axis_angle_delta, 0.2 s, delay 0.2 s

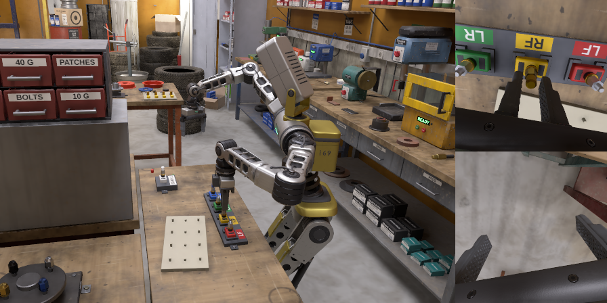R 478 -355 132, 0 0 -100, 75 66 0, 110. L 310 281 80, 0 0 -100, -15 99 0, 22. Base. Camera 307 1503 757, 0 -93 -36, -100 -1 4

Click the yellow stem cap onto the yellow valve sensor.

left position: 0.0 0.0 0.8
base: 0.0 0.0 0.0
